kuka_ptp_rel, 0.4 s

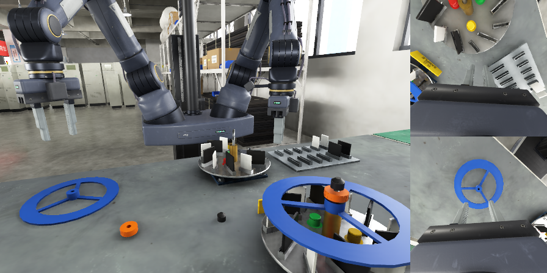R joints 19 17 -7 100 -19 56 -53, 401 -416 172, 0 0 -100, -61 79 0, 46. L joints -16 36 -6 105 -23 45 75, 448 136 110, 0 0 -100, -73 68 0, 19. Torso joints 526. Base. Camera 975 -228 296, -92 26 -28, 28 96 -3

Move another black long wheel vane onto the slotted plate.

L: PTP_REL {A1 18.38, A2 -7.13, A3 3.15, A4 2.31, A5 -3.10, A6 -0.31, A7 -36.70}
